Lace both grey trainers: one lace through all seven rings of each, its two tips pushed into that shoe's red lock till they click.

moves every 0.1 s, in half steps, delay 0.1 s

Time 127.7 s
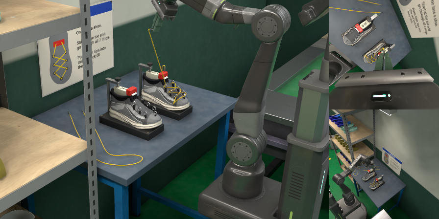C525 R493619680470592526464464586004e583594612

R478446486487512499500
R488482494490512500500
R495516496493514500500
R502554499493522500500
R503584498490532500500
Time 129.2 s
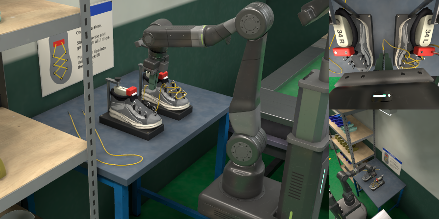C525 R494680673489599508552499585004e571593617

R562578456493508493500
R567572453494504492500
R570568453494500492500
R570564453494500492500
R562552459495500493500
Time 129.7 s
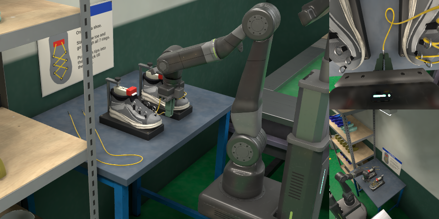C525 R511701661496600502557500582004e576593615

R549538465497500495500
R538524473498500497500
R529514479
R518506487
R508500494
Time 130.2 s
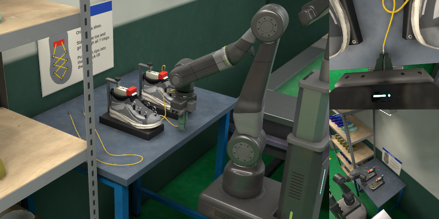C525 R522709654499600500557500582004e582593613

hold
hold
R498500501500500500510
hold
hold
hold
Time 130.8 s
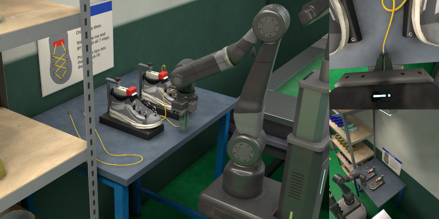C525 R523709653500600500557500582005e583594612

hold
R493500505
R482500513
R477502516
R480504514
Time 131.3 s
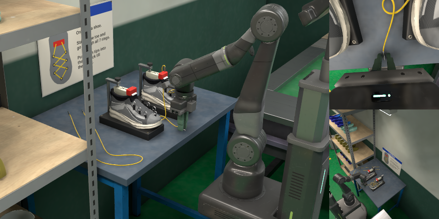C525 R521709655500600500557500582014e581593613

R489504508
R495502503500500500500
hold
hold
hold
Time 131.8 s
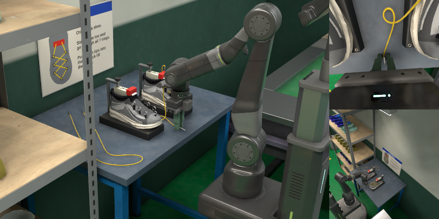C525 R518709656500600500557500582014e577593615

hold
hold
R500502500500500500486
hold
hold
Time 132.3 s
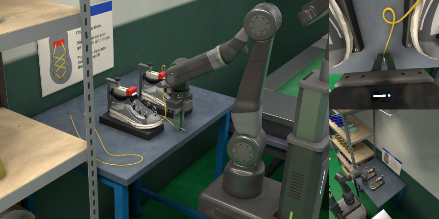C525 R518709656500600500557500582014e577593615

hold
hold
hold
R498498501501502502500
R496484505505514504500
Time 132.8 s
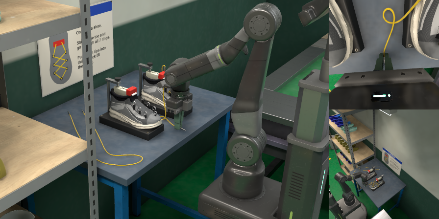C525 R518709657500600500557500582004e577593615

R490464510509532506500
R483438514515550511500
R479420522523562515500
R474408533535564522500
R472404547548560527500
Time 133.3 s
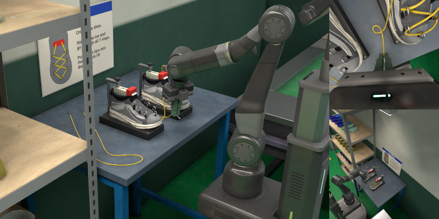C525 R514695661493598517585497552004e587594611

R472406557562544529500
R475410565574528528500
R474416567580514527500
R475422565582506523500
R478428559580502519500
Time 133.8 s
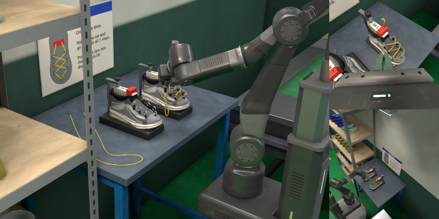C525 R507670677483565574597500522004e597595612

R479432554578498516500
R480446548568498513500
R482468544555498512500
R487494541537498508500
R491514536520498503500
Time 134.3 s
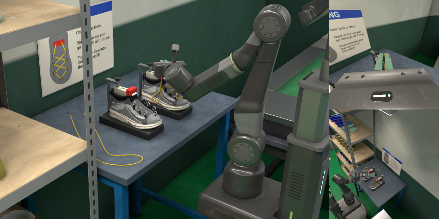C525 R502656690477509597597500523004e584594612

R494522529508500501500
R495522521
R498514511
hold
hold
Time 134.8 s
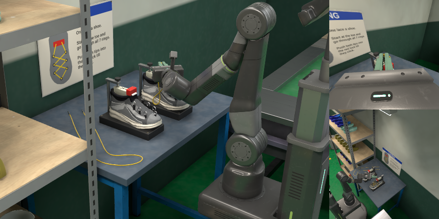C525 R500660696477503597597500523004e573593617

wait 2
R500504500
R500508500
R500510500
R500508500
R500506500
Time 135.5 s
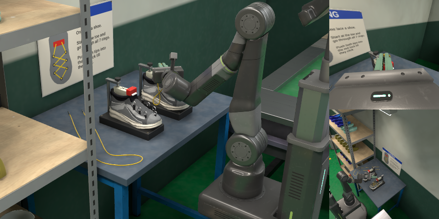C525 R501661696477502597597500523004e571593618

hold
hold
R500506500
R500512500
R500514500
R500512500
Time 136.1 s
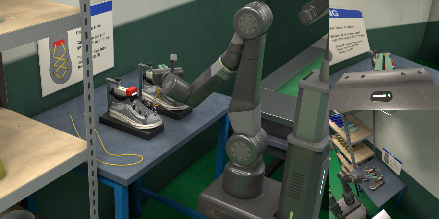C525 R501663696477502597597500523004e570593618

R500514500
R500516500
hold
hold
hold
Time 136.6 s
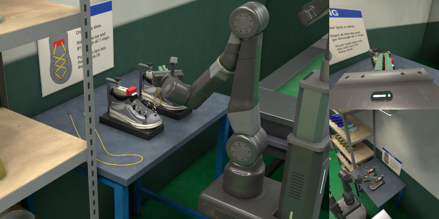C525 R501664696477501597597500523004e567594620

R500512500496500498509
hold
R500506500
R500500500
R500490500498500501509
R500484500
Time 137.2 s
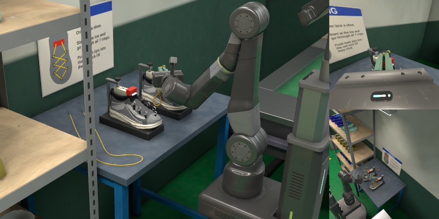C525 R501665696477503597597500523005e568594619

hold
hold
hold
hold
R499498498500498500510
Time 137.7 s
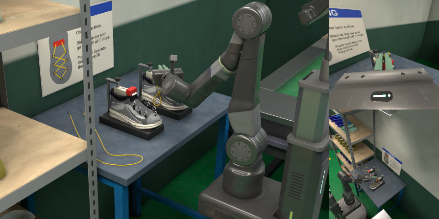C525 R501663696478503597597500522006e569594619

hold
hold
hold
hold
hold
hold
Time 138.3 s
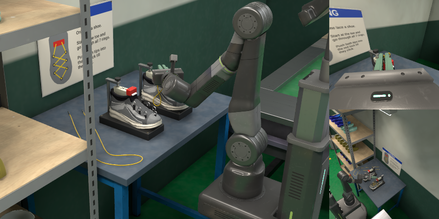C525 R500663696477503597597500523005e570593618

hold
R504500492
R509500474
R509490464
R507474465
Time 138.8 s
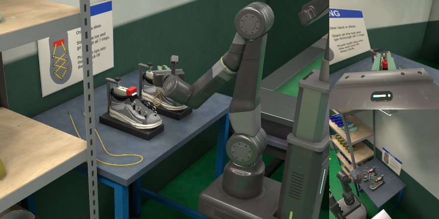C525 R501663692477503597597500523016e571593617

R504462468499500496500
R495458469500496490500
R478468466498492480500
R460488457495486465500
R439504445493478446500
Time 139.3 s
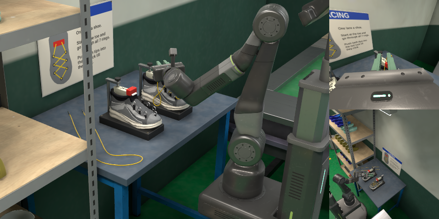C525 R499654683473507596596489527016e583594613

R424514434492472430500
R415520425489468422500
R414522421489466419500
R416522420489466419500
R417522421489466419500
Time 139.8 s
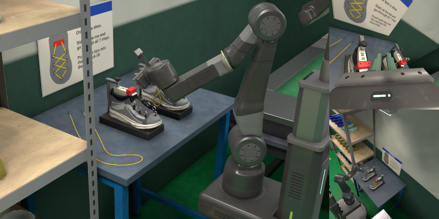C525 R478659664463538585559439553016e580593615

R417522429489462419500
R419524437489458422500
R420526456490452426500
R420528473490444431500
R421528495488438438500
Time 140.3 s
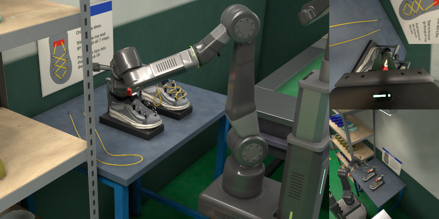C525 R455665647472569567482428567016e560595612

R423530513485434444500
R425532529483428451500
R428534541480424455500
R431534549480424458500
R431534551479424461500
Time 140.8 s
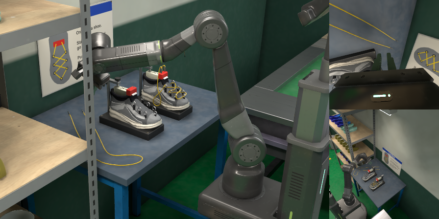C525 R434674653478590537417463541016e538600615

R437534552479424463500
R446536555479426463500
R463542558481434469500
R487550561484446477500
R512552558488458486500
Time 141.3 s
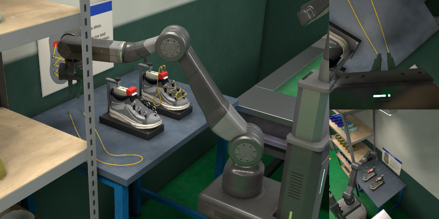C525 R420686668495600508402497482016e510616628

R529554555490470493500
R532546546493482497500
R526534533494490499500
R516518518497494500500
hold
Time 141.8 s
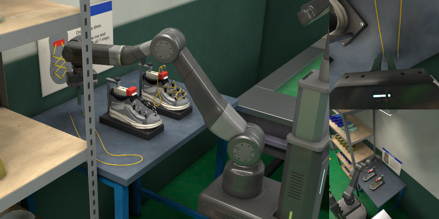C525 R426698680500600500407500462016e506622637

hold
R502498499
hold
hold
hold
R504496499
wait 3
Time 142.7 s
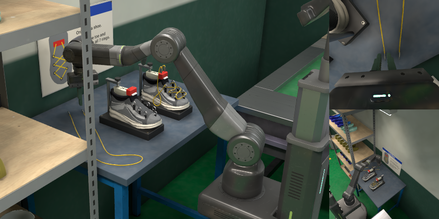C525 R426698681500600500408500462016e506621638

R500518503500504500500
R499536506500508500500
R499542506500508500500
R499536506500508500500
R501528504
